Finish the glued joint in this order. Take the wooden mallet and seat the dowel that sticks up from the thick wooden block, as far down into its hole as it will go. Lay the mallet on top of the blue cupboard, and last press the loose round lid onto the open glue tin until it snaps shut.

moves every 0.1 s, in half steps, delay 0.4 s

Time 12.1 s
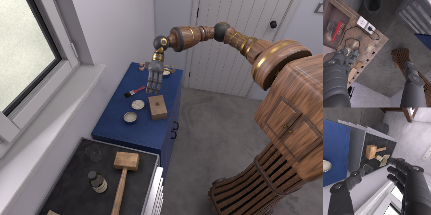C549 R486667418477561424519427435051t500463645i523532647m500532647r477532647e579630492 L581615157500600500469500595126t500576645i523426647m500426647r477426647e631571224

R483560489476526511500t500499500i500502500m500502500r500502500
R483554489475528509500t500496501
R485548487477528509500
R489544486480530510500
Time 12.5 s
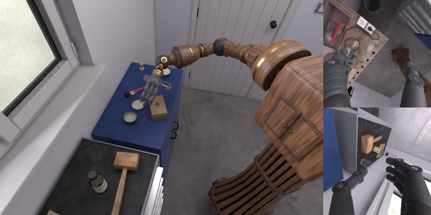C549 R479681415462544418517416448043t500468645i523529646m500529646r477529646e583650489 L580615157500600500469500595126t500576645i523426647m500426647r477426647e631571225

R489538486480530510500
R489532484479530508500
R490526482481532506500
R490522480481532506500
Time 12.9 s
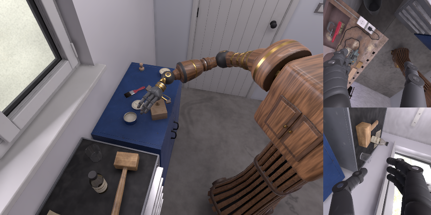C549 R474694412440523423514408462045t500467645i523530646m500530646r477530646e589667483 L581615157500600500469500595126t500576645i523426647m500426647r477426647e631571225

R488518480482532504500
R487514478482532500500
R489512476481532498500
R486512474483532495500
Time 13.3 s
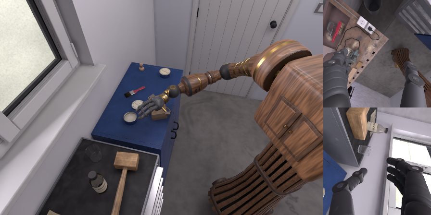C549 R471701409422508437512404474045t500467645i523531646m500531646r477531646e596681473 L581615157500600500469500595126t500576645i523426647m500426647r477426647e631571225

R486510470482532493500
R484508464483532487500
R481504459482528483500
R478502453481526479500
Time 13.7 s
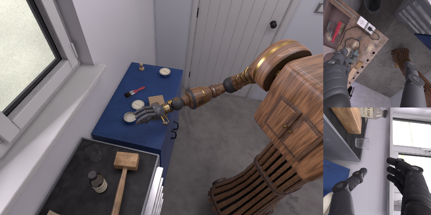C549 R468705404409500458506401486046t500467645i523531646m500531646r477531646e601694459 L581615157500600500469500595126t500576645i523426647m500426647r477426647e631571225

R473492448483522477500
R469482441482518473500
R468478435484514471500
R470476433485508468500
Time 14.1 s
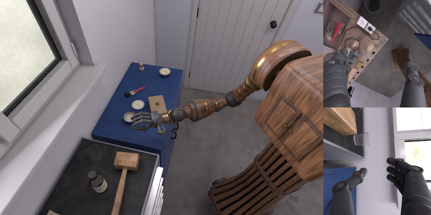C549 R464706396402506479494400499046t500467645i523531646m500531646r477531646e602704439 L581615157500600500469500595126t500576645i523426647m500426647r477426647e631571224

R473478430485502466500
R479484427486498464500
R487492425490494463500
R494500424492490463500
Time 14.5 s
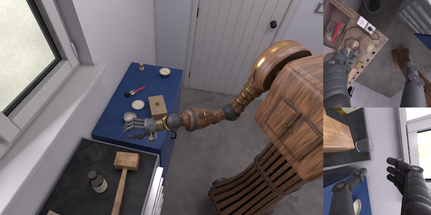C549 R457703383403524490475404514046t500467645i523531646m500531646r477531646e594707418 L581615157500600500469500595126t500576645i523426647m500426647r477426647e631571225

R500508422493488465500
R506512419493488465500
R509518416495488464500
R509524414499488464500
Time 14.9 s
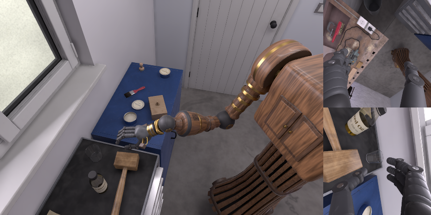C549 R453701366414548484449416521046t500467645i523531646m500531646r477531646e581703402 L581615157500600500469500595126t500576645i523426647m500426647r477426647e631571225

R506534413501490465500
R504542411505492464500
R501546426508496470500
R495542446508500480500
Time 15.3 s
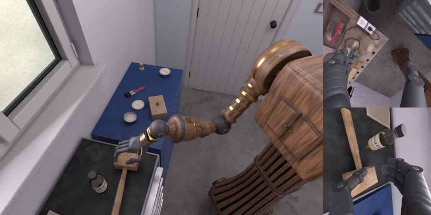C549 R454704350429566476430432519046t500467645i523531646m500531646r477531646e572696389 L581615157500600500469500595126t500576645i523426647m500426647r477426647e631571224

R495536464507502486500
R496524480506500491500
R500512490503500495500
hold
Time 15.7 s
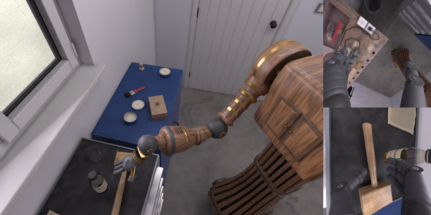C549 R455715330451584476413453512046t500467645i523531646m500531646r477531646e562685377 L580615156500600500469500595126t500576645i523426647m500426647r477426647e631571225

hold
hold
hold
hold
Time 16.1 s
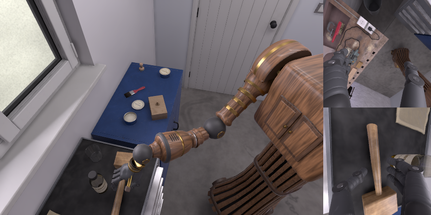C549 R455720325457588479410458511046t500467645i523531646m500531646r477531646e558679373 L581615157500600500469500595126t500576645i523426647m500426647r477426647e631571224

R500498502
hold
R500498502
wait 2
R493520504
R485542505
R481548506
R482546504500502500500
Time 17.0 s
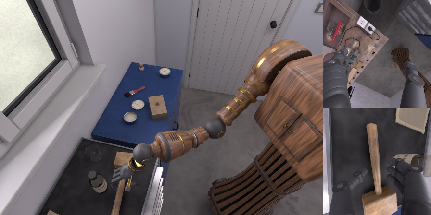C549 R455720326456588479410458511046t500467645i523531646m500531646r477531646e558679373 L581615157500600500469500595126t500576645i523426647m500426647r477426647e631571225

R488534502
R494520499t500504500i500496500m500496500r500496500
R500512500t500512500i500488500m500488500r500488500
R500512500
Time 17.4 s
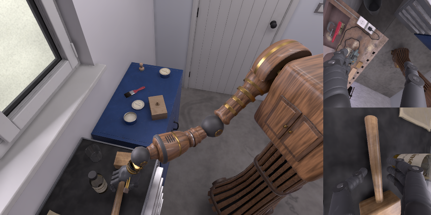C549 R451728327457588480410458511046t500467645i523531646m500531646r477531646e555677375 L581615157500600500469500595126t500576645i523426647m500426647r477426647e631571225

R498510500t500511500i500488500m500488500r500488500
R496508501t500505501i500496500m500496500r500496500
Rt500508497i500497498m500495498r500497498
R500510502t500519491i500492496m500489495r500492496
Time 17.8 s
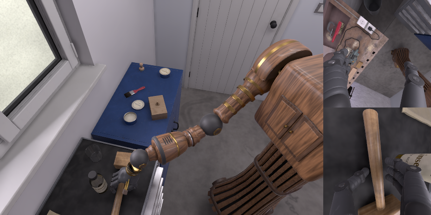C549 R450732327456588480410458512032t500474644i523524647m500524647r477524647e553675375 L581615157500600500469500595126t500576645i523426647m500426647r477426647e631571225

R500512502t500526487i500487495m500484494r500487495
Ri500487495
Rt500525488i500485495m500482494r500486495
hold
